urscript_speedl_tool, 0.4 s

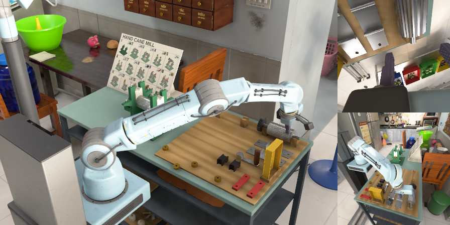R 447 843 1242, 18 96 21, 63 -28 73, 70. Base. Camera 955, -1 52 86, 100 3 0

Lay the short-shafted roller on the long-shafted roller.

speedl(in_tool([0.043, 0.009, 0.039, 0.00, 0.00, 0.00]), a=5)
rq_move(7)
set_base([0.000, 0.000, 0.000])
